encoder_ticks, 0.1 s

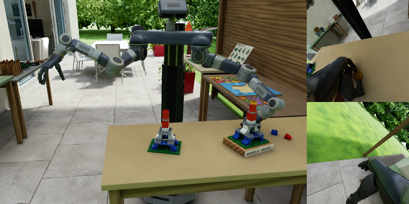R joints 11 85 56 65 -43 -89 -40, 562 -539 298, 0 -1 -100, 91 -41 0, 96, tips 15 -12 123, 21 106 124, 4 106 125, -13 107 122, -28 104 102. L joints 84 71 -100 46 102 -101 -148, 280 541 -5, 0 0 -100, 36 93 0, 15, tips 17 -26 106, 17 -68 107, 6 -44 64, -10 -41 58, -21 -40 52. Torso joints 521. Base. Camera 1654 354 632, -91 -26 -33, -28 96 0
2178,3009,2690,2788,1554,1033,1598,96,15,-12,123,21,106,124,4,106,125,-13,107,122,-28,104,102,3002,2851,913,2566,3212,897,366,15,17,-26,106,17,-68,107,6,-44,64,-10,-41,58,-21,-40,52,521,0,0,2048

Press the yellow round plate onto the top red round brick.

2178,3007,2692,2790,1556,1034,1597,96,15,-12,123,21,106,124,4,106,125,-13,107,122,-28,104,102,3011,2863,908,2586,3223,892,377,0,17,-32,104,18,-61,105,6,-45,63,-11,-42,57,-21,-40,52,522,0,0,2048
